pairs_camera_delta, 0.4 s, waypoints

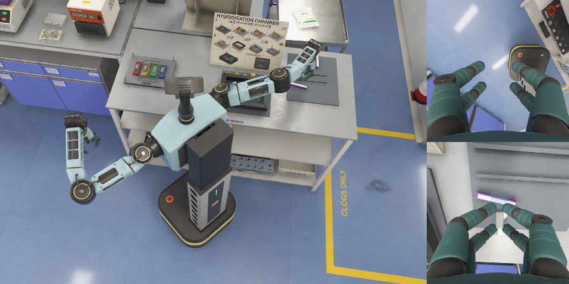R 501 -372 1989, -3 48 87, 100 6 0, 7, tips 19 -9 131, 19 14 131, -19 15 131, -19 -9 131. L -588 19 1683, -3 48 87, 75 -57 34, 38, tips 19 27 131, 19 -27 131, -19 -27 131, -19 27 131. Base. Camera 1660, 3 -48 -88

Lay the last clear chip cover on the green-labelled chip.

R: position x=-130 y=-37 z=+21 rotation rx=-0.1 ry=+0.5 rz=+0.4 grip=-7 thumb thumb_x=+0 thumb_y=+4 thumb_z=-2 index index_x=+0 index_y=-8 index_z=-3 middle middle_x=+0 middle_y=-8 middle_z=-3 ring ring_x=+0 ring_y=+8 ring_z=-3 | L: position x=+1 y=+0 z=+0 grip=-1 index index_x=+0 index_y=-1 index_z=+0 middle middle_x=+0 middle_y=-1 middle_z=+0 ring ring_x=+0 ring_y=+0 ring_z=+0
